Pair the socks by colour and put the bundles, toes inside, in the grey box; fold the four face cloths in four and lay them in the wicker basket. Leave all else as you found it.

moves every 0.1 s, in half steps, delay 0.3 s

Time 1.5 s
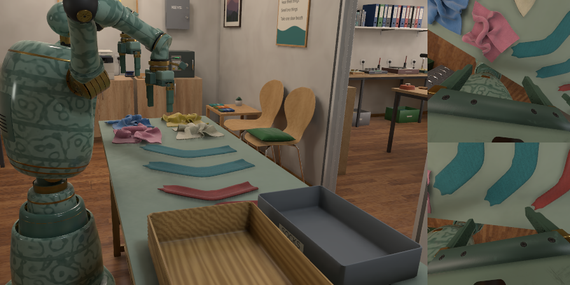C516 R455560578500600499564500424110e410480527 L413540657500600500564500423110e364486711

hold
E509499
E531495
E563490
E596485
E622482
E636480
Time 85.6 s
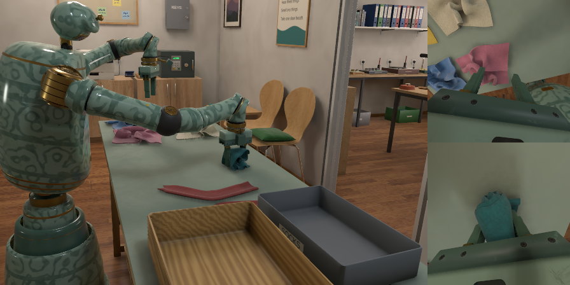C516 R520613586500600500589500546049e465561539 L433564663500600500480501402060e383518716

hold
hold
R498498498500500500497
hold
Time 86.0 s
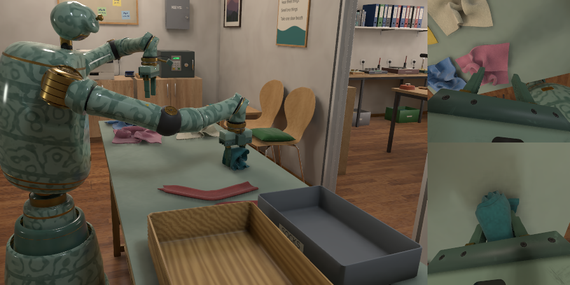C516 R520613586500600500589500546044e465561539 L433564663500600500480501402060e383518716

R498500500500500500497
R500500500
R500500500500500500497
hold
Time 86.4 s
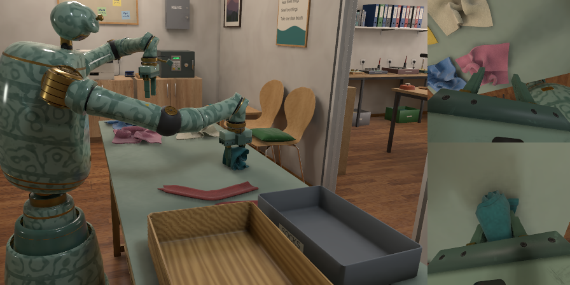C516 R520613586500600500589500546039e465561539 L433564663500600500480501402060e383518716

R498500500500500500497
hold
R498500498500500502497
hold
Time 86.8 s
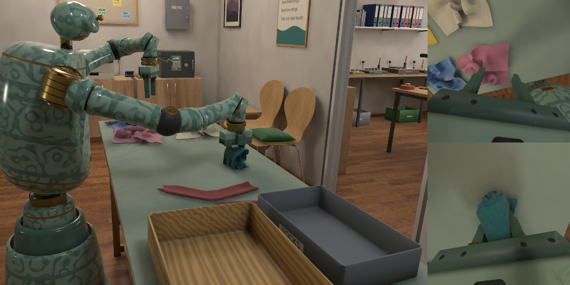C516 R520613586500600500589500546034e465561539 L433564663500600501480501402060e383518716

hold
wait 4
R498482498
R498466498
R498458498500500500497
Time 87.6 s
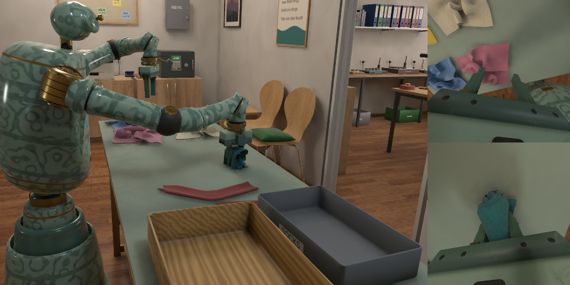C516 R520613586499600500589501546032e465561539 L433564663500600500480501402060e383518716

R496456496500500500496
R494452496
R492452494
R487450489500502500500
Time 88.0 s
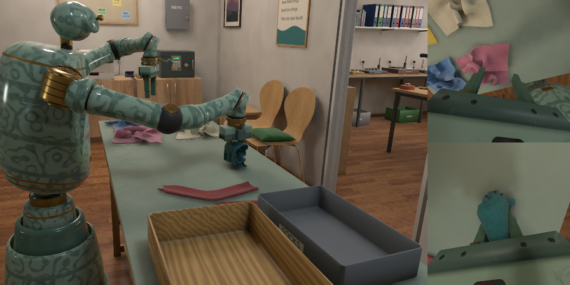C516 R520606586500600500589500546028e466558537 L433564663500600500480501402060e383518716

R485446483500506500500
R481444473500508502500
R475440467500508502500
R470438457498508502500
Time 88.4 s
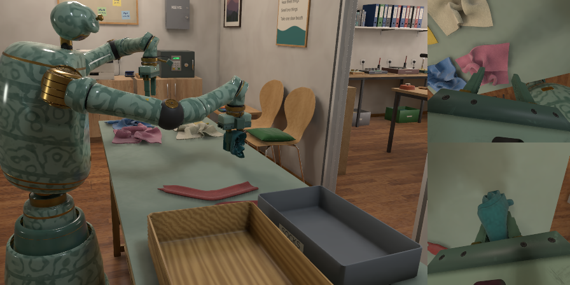C516 R518595584500600500589500545028e467554532 L433564663500600500480500402060e383518716

R468436451498508502500
R464432446500508502500
R464436448500506502500
R477460467
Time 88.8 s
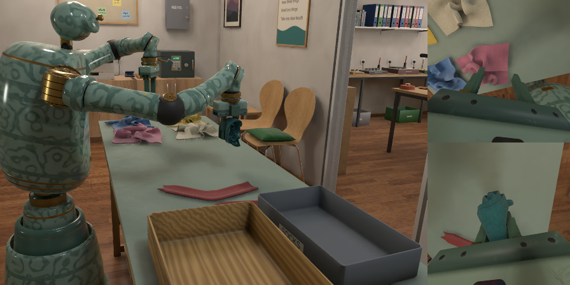C516 R513582576500600500592500539028e468546520 L433564663500600500480500402060e383518716

R491486488500502502497
R498498498500502502496
R498498500498500502500
R498498500
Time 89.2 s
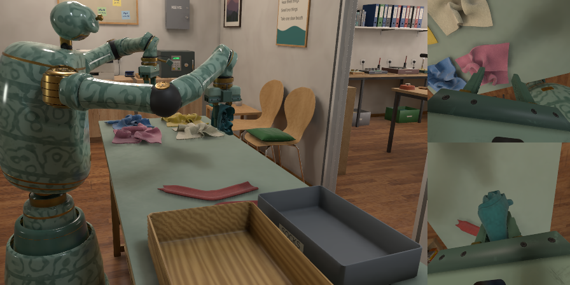C516 R507571567501600500593499536027e466540511 L432564663500600500480501402060e383518716

hold
hold
hold
hold
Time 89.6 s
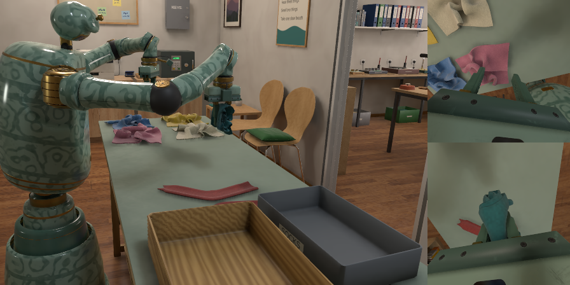C516 R507571567500600499593501536025e466539512 L433564663500600501480501402060e383518716

B500498500
B500497500
B500496500
B500494500
B500493500
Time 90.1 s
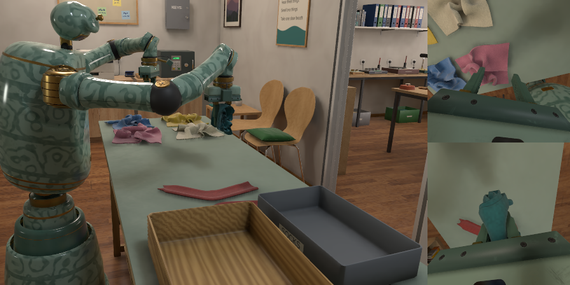C516 R507571567499600499593501536025e467539511 L433564662500600501480501402060e383518715

B500492500
B500491500
B500491500
B500491500
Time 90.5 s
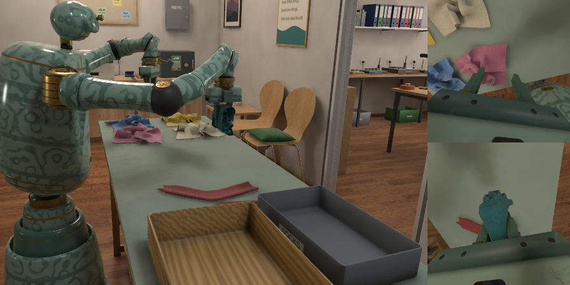C516 R508571564499600499593501536025e468539508 L434564660500600500480501402060e384518712

B500490500
B500489500
B500490500
B500491499
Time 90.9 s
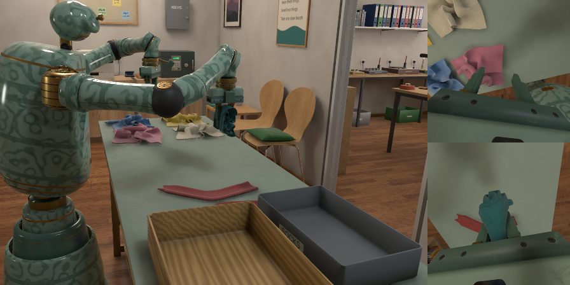C516 R510571560499600499593501536025e469539504 L435564656500600500480500402060e386518708

B500491499
B500492500
B500493500
B500494500
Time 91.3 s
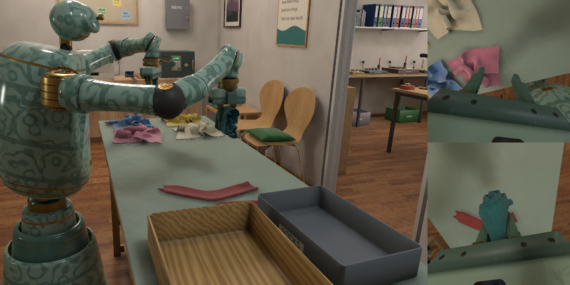C516 R511571556499600499593501536025e470539500 L436564652500600500480500402060e387518704

B500495500
B500496500
hold
hold
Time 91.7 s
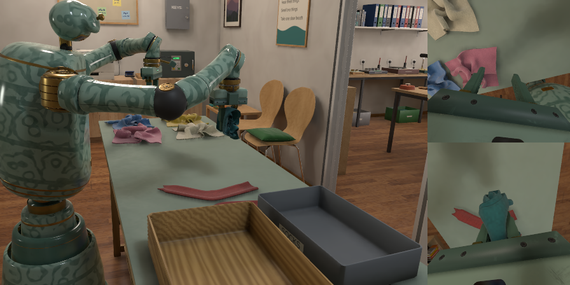C516 R512571553499600500593501536025e471539498 L437564649500600501480501402060e388518701

B500499500
B500497500
B500496500
B500495500
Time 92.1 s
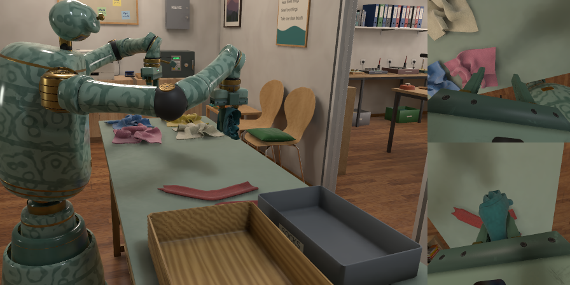C516 R512571553499600499593501536025e471539497 L437564648500600500480500402060e388518701

B500493500
B500492500
B500491500
B500491500
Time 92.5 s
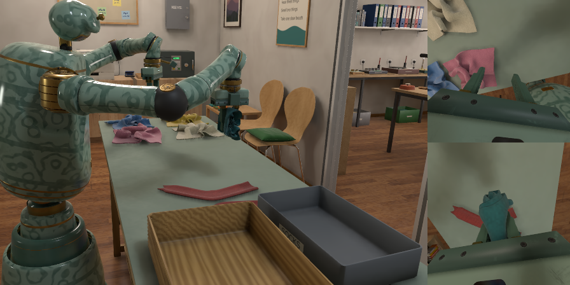C516 R513571550499600499593501536025e472539495 L438564646500600500480500402060e389518699

B500490500
B500490499
B500490500
B500490500
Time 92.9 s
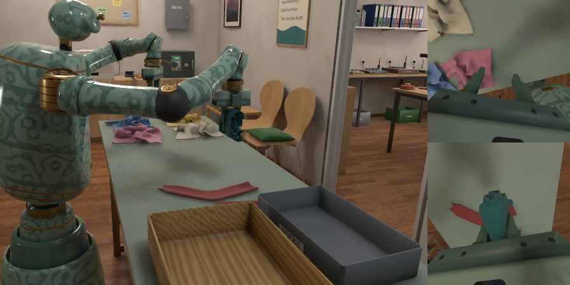C516 R514571546499600499593501536025e473539491 L440564642500600500480500402060e390518695

B500490500
B500491500
B500492500
B500493500
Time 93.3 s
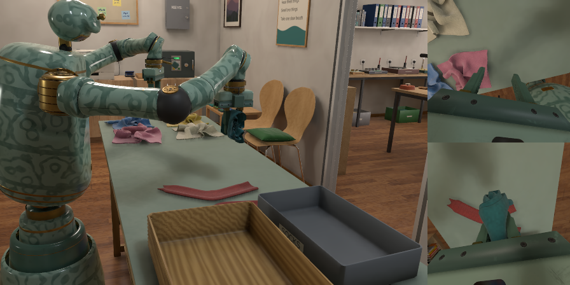C516 R515571542499600499594501535025e475539487 L441564638500600500480501402060e392518690

B500495500
B500496499
B500497499
hold
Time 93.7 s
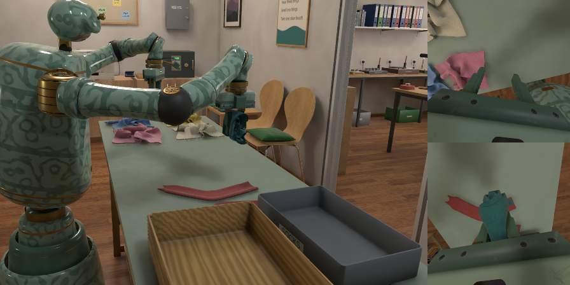C516 R516571539499600500593501535025e475539484 L442564635500600501480501402060e393518688

B500499500
B500498500
B500497500
B500496500
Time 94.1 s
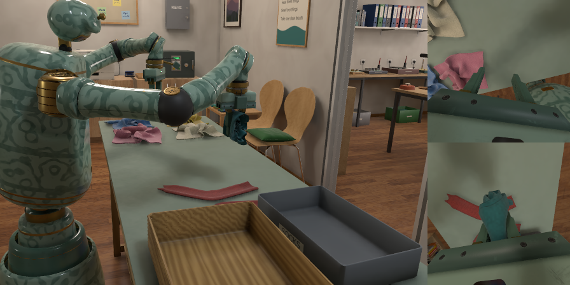C516 R517571538499600499594501535025e476539483 L442564634500600500480501402060e393518687

B500494500
B500493500
B500492500
B500491500
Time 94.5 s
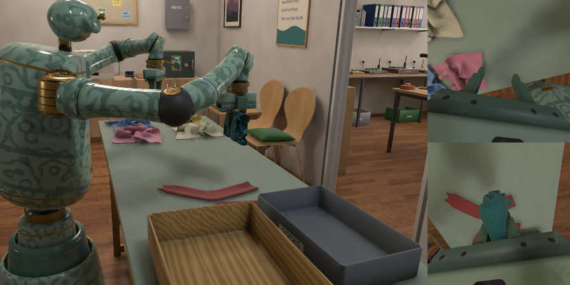C516 R517571536499600499594501535025e476539481 L443564632500600500480500402060e394518685

B500490500
B500490500
B500490500
B500490500
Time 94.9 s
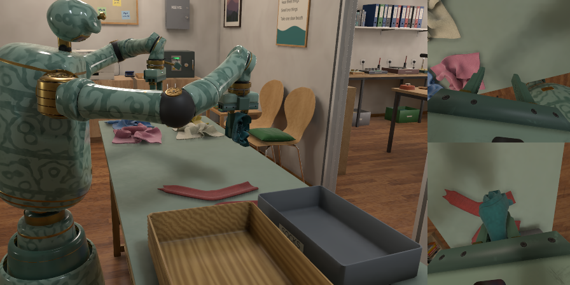C516 R518571532499600499594501535025e477539477 L444564629500600500480501402060e395518681

B500490500
B500491500
B500491500
B500492500
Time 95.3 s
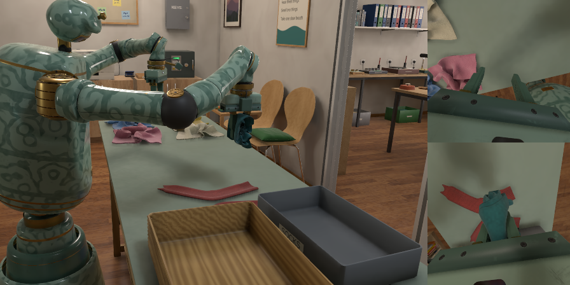C516 R520571528499600499594501535025e479539473 L446564624500600500480501402060e397518677

B500494500
B500495499
B500496500
hold
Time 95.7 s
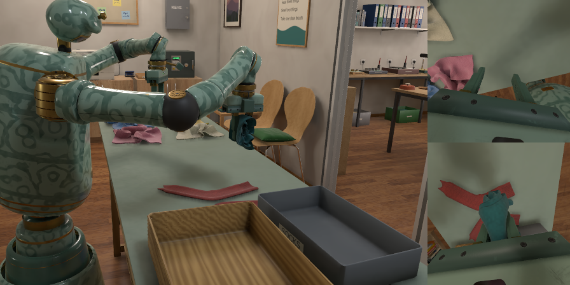C516 R521571525499600500594501535025e480539470 L447564621500600501480501402060e398518674

hold
B500499500
B500497500
B500496499
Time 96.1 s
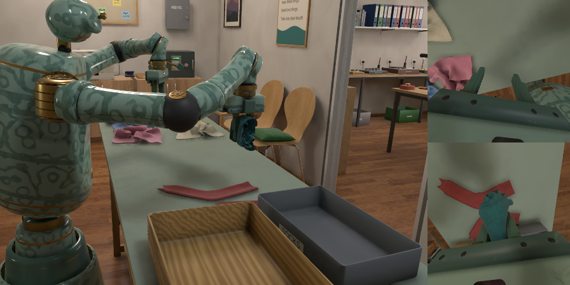C516 R521571524499600500594501535025e480539469 L447564620500600501480501402060e398518673

B500495499
B500494500
B500493500
B500491500
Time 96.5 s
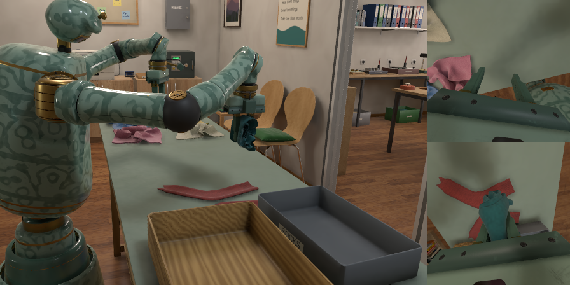C516 R522571522499600499594501535025e481539467 L448564618500600501479501402060e399518671

B500490500
B500490500
B500490500
B500490500
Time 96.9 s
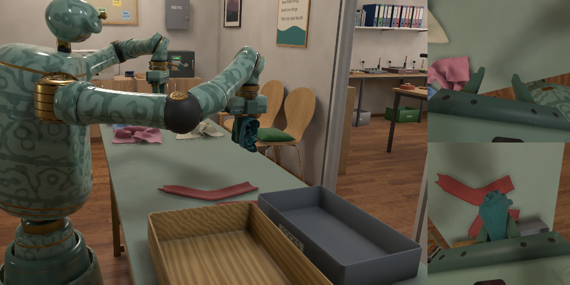C516 R523571519499600500594501535025e482539463 L449564615500600501480501402060e400518668

B500490500
B500490500
B500491500
B500492500
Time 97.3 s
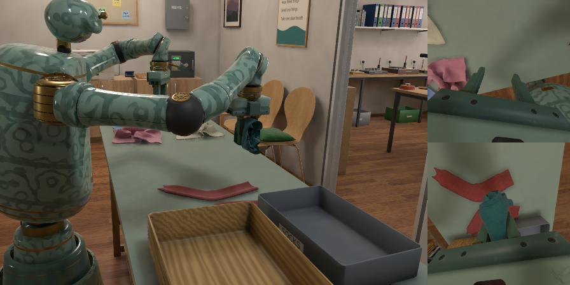C516 R524571514499600500594501535025e483539459 L450564611500600501480501402060e401518663

B500493500
B500494500
B500495500
B500497500
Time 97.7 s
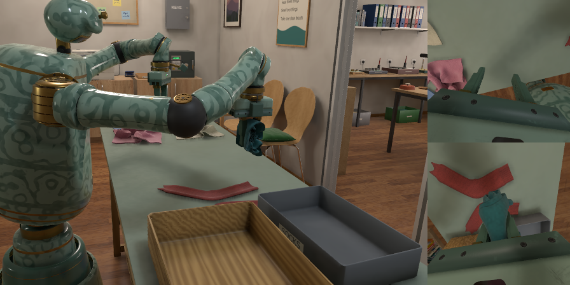C516 R525571511499600500594501535025e484539456 L451564607500600501480501402060e402518660

B500498500
hold
B500499500
B500498499
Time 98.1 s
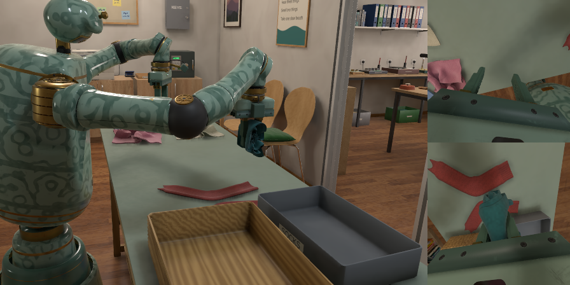C516 R526571509499600499594501535025e485539454 L452564606500600501480501402060e403518658

B500496500
B500494500
B500493500
B500492500
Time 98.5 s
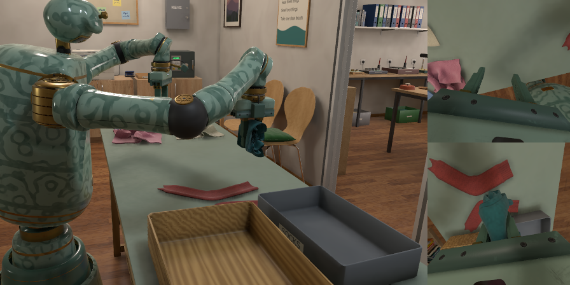C516 R526571508499600499594501535025e485539453 L452564605500600500479500402060e403518657

B500491500
B500491500
B500490500
B500490499
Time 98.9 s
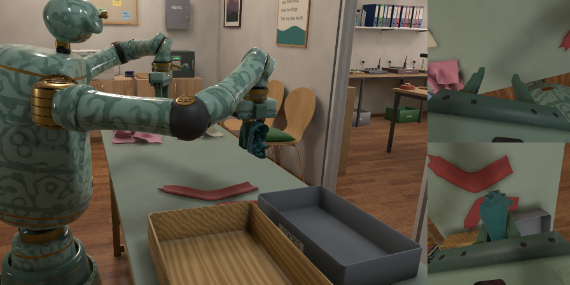C516 R527571505499600499594501535025e486539450 L453564601500600500479500402060e404518654

B500490499
B500490500
B500491500
B500491500
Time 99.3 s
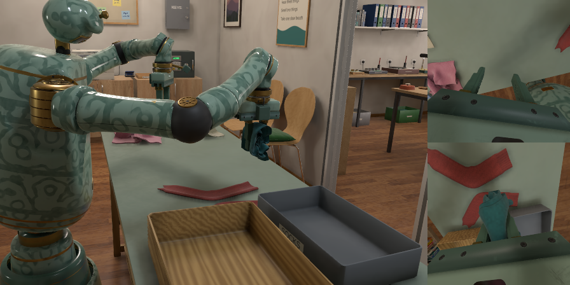C516 R529571501499600499594501535025e487539446 L455564597500600500479501402060e406518650

B501492500
B501493500
B500495500
B500496500
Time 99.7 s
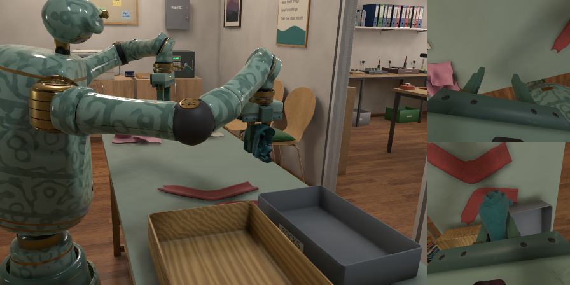C516 R530571497499600500594501535025e489539442 L456564593500600501479501402060e407518646

hold
B500499500
B500498500
B500497500
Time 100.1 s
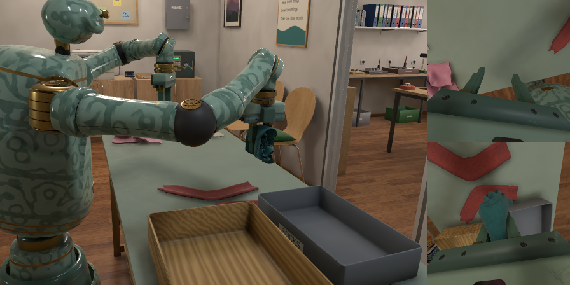C516 R531571495499600500594501535025e489539440 L457564592500600501479501402060e408518645

B500495500
B500493500
B500492500
B500491500
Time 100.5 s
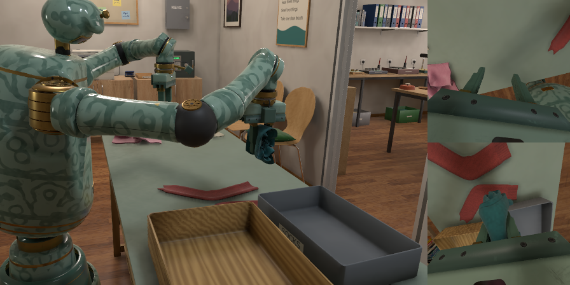C516 R531571494499600499594501535025e490539439 L457564590500600500479500402060e408518643

B500490500
B500491500
B500492500
B500493500
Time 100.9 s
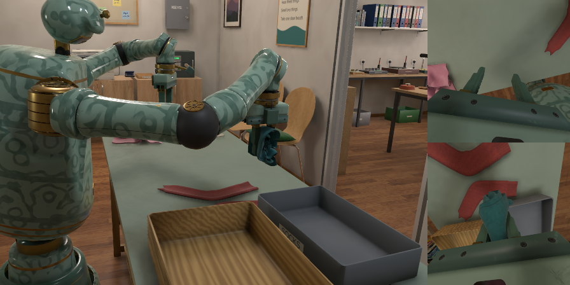C516 R532571490499600499594501535025e491539435 L458564587500600500479501402060e410518640

B500495500
hold
hold
hold
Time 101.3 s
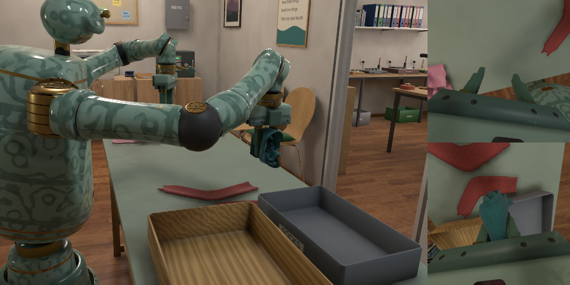C516 R533571487499600500594501535025e492539432 L459564584500600501479501402060e410518637

hold
hold
E499497
E494482
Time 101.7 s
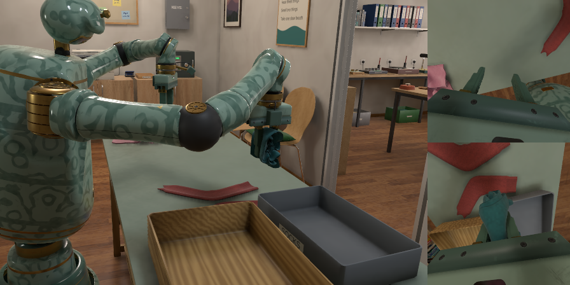C516 R533571487499600499594501535025e492539432 L459564584500600501479501402060e410518637

E488461
E484448
E486455
hold
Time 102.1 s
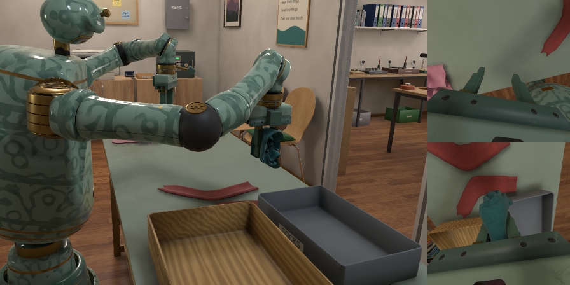C516 R533571487499600499594501535025e492539432 L459564584500600501479501402060e410518637

hold
hold
hold
hold
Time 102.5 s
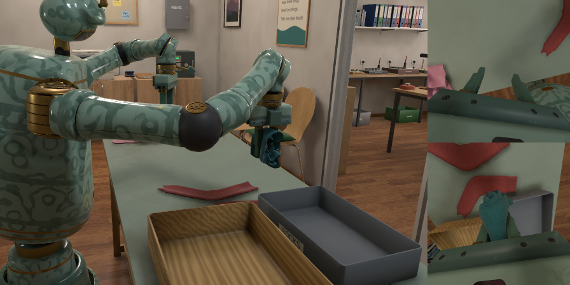C516 R533571487499600499594501535025e492539432 L459564584500600501479501402060e410518637

hold
R503500494
R528502466498500498500
R553508437
R563512424496502497500
R562516426496502497500
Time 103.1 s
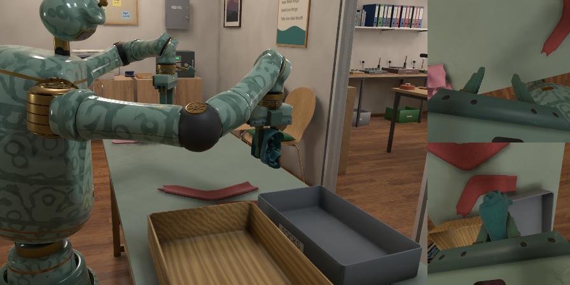C516 R536572484500600499594501535025e492540432 L459564584500600500479500402060e410518637

R555518435496502497500
R551522439494502497500
R544524446493502495500
R539528453495500495500
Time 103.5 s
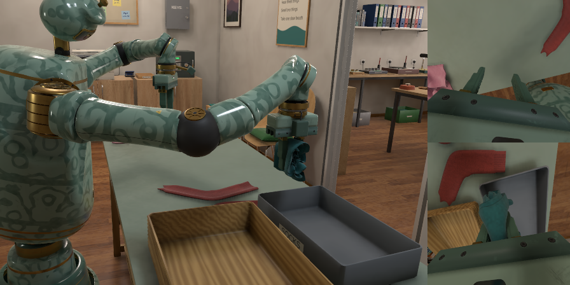C516 R549575469500600496594501534025e491542431 L459564584500600501479501402060e410518637

R531530460496500497500
R526534467496500497500
R525538471496500497500
R523546475
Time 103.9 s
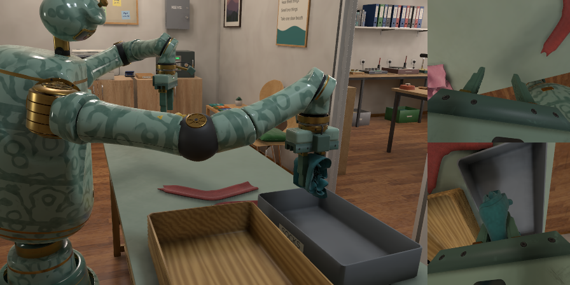C516 R557582458502600493594501534025e492545434 L459564584500600501479501402060e410518637

R519552477498502496500
R516552480496502497500
R511546489
R505540495498500496500
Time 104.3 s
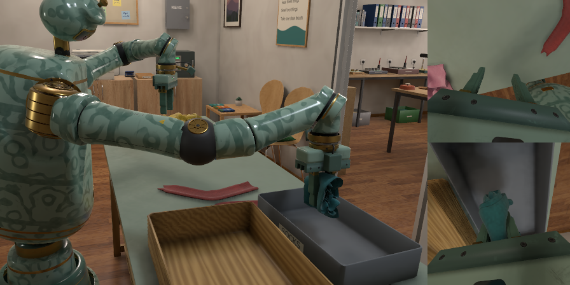C516 R562592452503600490594501533025e492549436 L459564584500600501479501402060e410518637

R502536498
R500532498
R500530500
R500530500
